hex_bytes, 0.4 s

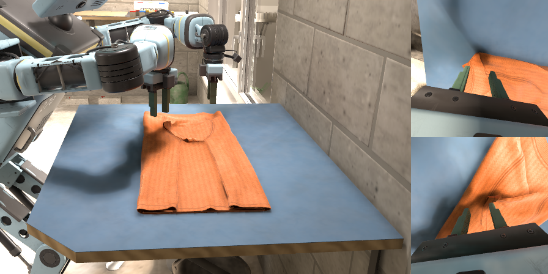R -124 426 1355, -1 100 0, 59 1 81, 43. L 34 435 1538, 0 100 0, 14 0 -99, 44. Base. Camera 1302, 1 35 94, 100 -3 0

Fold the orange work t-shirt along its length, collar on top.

A5E9818237F67FC4B79C48B78437FD7F881082399E800800800
